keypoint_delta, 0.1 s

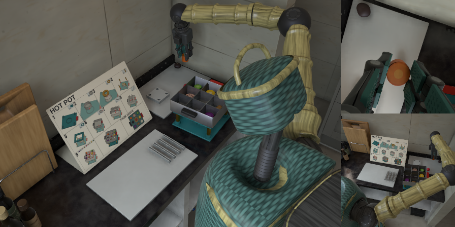R 63 911 1449, 12 98 17, 80 1 -61, 30. Base. Camera 1121, 0 67 74, 100 1 0

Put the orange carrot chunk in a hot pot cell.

R494488449523501480476501516 B500500500
